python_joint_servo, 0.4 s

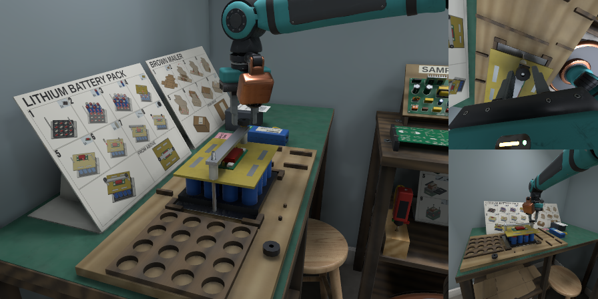R joints 3 -5 104 0 80 -132, 609 -33 963, 0 0 -100, -78 -63 0, 36. Camera 289 711 1217, 42 -83 -38, -90 -45 -1
arm.servo_j([0.060, -0.079, 1.819, 0.002, 1.398, -2.311])
arm.gripper.move(0.036)

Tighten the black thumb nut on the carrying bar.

arm.servo_j([0.057, -0.080, 1.818, -0.004, 1.396, -2.517])
arm.gripper.move(0.017)
